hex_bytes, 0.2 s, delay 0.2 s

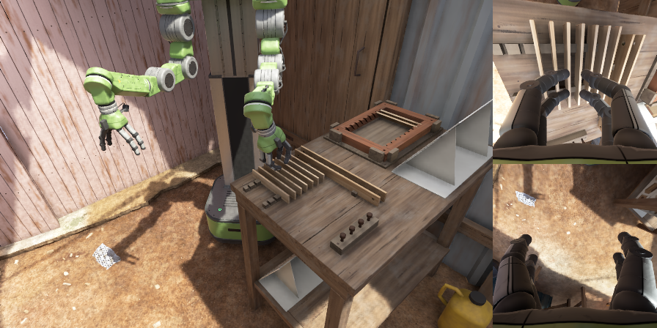R -502 582 948, 0 100 0, 96 0 -29, 126, tips 18 -74 147, 18 74 147, -18 74 147, -18 -74 147. L 68 624 858, 25 95 19, 76 -31 56, 16, tips 19 16 147, 18 -16 147, -18 -16 147, -18 16 147. Base. Camera 722, -4 59 81, 100 7 0

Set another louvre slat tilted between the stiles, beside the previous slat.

8008008008008008000008008008008008008008008008008008008007FC77E8C48118037FEDEC800800800800800800800800800800800800800800800
